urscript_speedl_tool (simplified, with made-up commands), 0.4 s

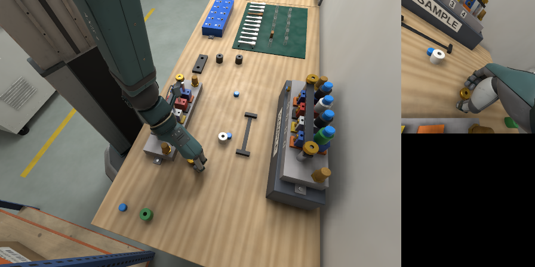R -51 510 217, 0 100 0, 72 0 -69, 41, tips 15 19 125, 21 75 125, 4 75 125. Base. Camera 524, -4 86 50, 100 5 0

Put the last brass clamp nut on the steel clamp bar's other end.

speedl(in_tool([0.000, 0.000, 0.000, 0.00, 0.00, 0.00]), a=5)
rq_move(186)
set_thumb([0.000, 0.015, 0.000])
set_index([0.000, -0.014, 0.000])
set_middle([0.000, -0.014, 0.000])
set_base([0.000, 0.000, 0.000])
